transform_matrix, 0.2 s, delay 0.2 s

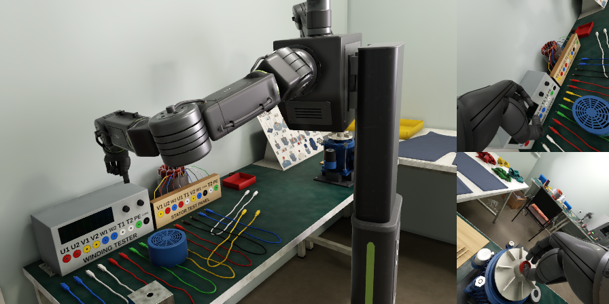R 112 -531 235, 0 0 -100, -97 25 -1, 13, tips 13 27 104, 20 52 105, 6 53 105, -9 34 55, -18 32 50. L 503 321 267, 0 0 -100, -76 65 0, 10, tips 14 -23 90, 15 -56 92, 6 -36 63, -9 -34 55, -18 -33 50. Base. Camera -230 1015 627, 48 -83 -29, -88 -48 -8
right matrix: -0.254 -0.967 0.005 0.112 -0.967 0.254 -0.004 -0.531 0.002 -0.005 -1.000 0.235; gripper: 0.013; thumb: 0.013 0.027 0.104; index: 0.020 0.052 0.105; middle: 0.006 0.053 0.105; ring: -0.009 0.034 0.055; little: -0.018 0.032 0.050
left matrix: -0.655 -0.756 -0.001 0.503 -0.756 0.655 0.001 0.321 0.000 0.001 -1.000 0.267; gripper: 0.010; thumb: 0.014 -0.023 0.090; index: 0.015 -0.056 0.092; middle: 0.006 -0.036 0.063; ring: -0.009 -0.034 0.055; little: -0.018 -0.033 0.050
base: 0.000 0.000 0.000

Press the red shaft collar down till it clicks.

right matrix: -0.254 -0.967 0.005 0.114 -0.967 0.254 -0.004 -0.531 0.002 -0.005 -1.000 0.226; gripper: 0.001; thumb: 0.012 0.027 0.105; index: 0.020 0.051 0.106; middle: 0.005 0.052 0.106; ring: -0.009 0.034 0.056; little: -0.017 0.033 0.050
left matrix: -0.655 -0.756 -0.001 0.503 -0.756 0.655 0.000 0.321 0.001 0.001 -1.000 0.267; middle: 0.005 -0.036 0.062
